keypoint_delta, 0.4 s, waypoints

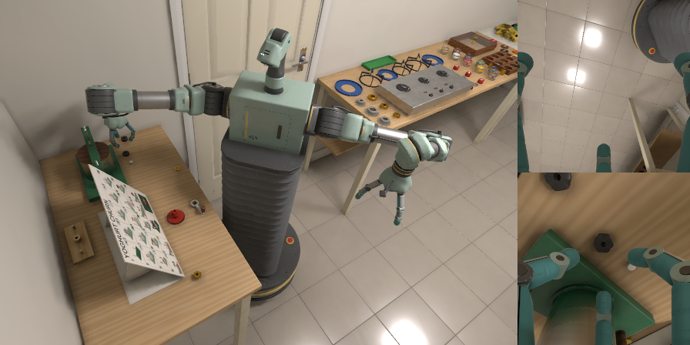R -542 1016 1098, 0 100 0, 72 0 -69, 56, tips 0 -36 146, 31 18 147, -31 18 147. L 476 827 660, 0 100 -1, -97 0 23, 142, tips 0 82 147, 71 -41 147, -71 -41 147. Base. Camera 1113, 5 73 68, 100 -7 0

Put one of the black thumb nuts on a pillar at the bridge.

R501522499503499501493501503t500500500i500500500m500500500 L500500499500500502500500502 B499500500
